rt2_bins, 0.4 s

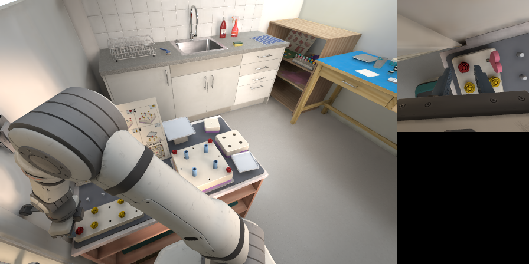R 349 454 88, 3 21 -98, 99 -15 0, 40. Base. Camera 1 121 744, 68 -26 -69, -36 -93 0

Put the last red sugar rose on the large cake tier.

0 128 128 121 128 128 129 162 128 128 128
